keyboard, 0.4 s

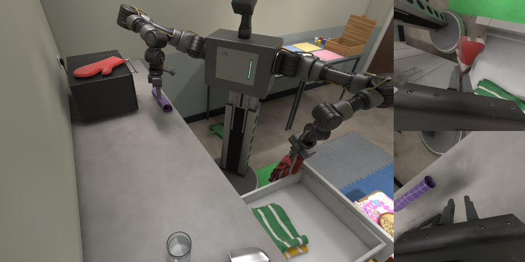R -200 627 1087, 0 100 0, 11 0 -99, 24. L 441 767 772, -15 94 31, 41 34 -85, 3. Camera 1739, 0 63 78, 100 0 0

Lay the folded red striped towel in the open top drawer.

L> d13 f5 s36 x1
